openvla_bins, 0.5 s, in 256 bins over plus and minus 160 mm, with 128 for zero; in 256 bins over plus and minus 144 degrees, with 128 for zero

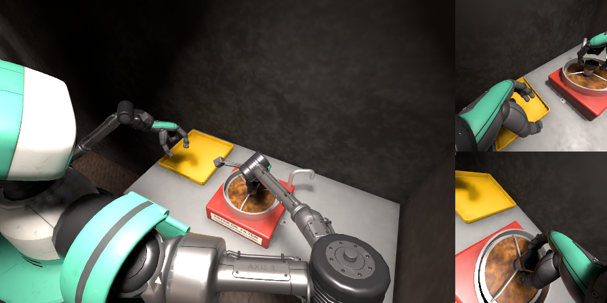R 84 107 823, 2 72 69, 24 -67 70, 54, tips 15 12 124, 24 81 125, 7 81 125, -10 41 66, -21 39 60. L -184 -9 884, 31 86 41, -70 50 -51, 52, tips 15 -13 124, 24 -80 125, 6 -80 125, -10 -40 66, -22 -39 60. Base. Camera 804, -2 -72 -69

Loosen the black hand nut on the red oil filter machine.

129 126 129 129 165 163 143 128 128 128 128 128 128 128 128 128 128 128 128 128 128 128 128 128 128 128 128 128 138 128 128 128 128 128 128 128 128 128 128 128 128 128 128 128 128 128 128
